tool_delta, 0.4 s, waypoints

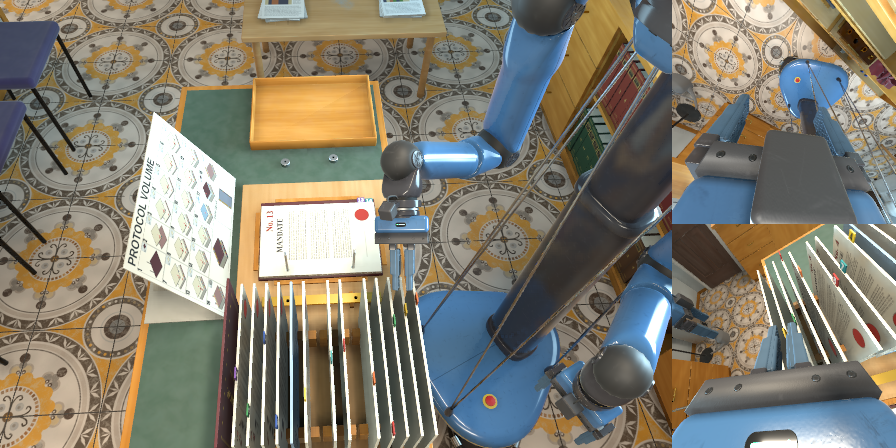R 127 822 423, 2 57 -82, -97 19 11, 13. L 416 938 227, 0 100 0, -48 0 88, 94. Base. Camera 1105, 1 83 56, 100 -1 0

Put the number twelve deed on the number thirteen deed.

R538456577501480472500 L500500500 B500500500
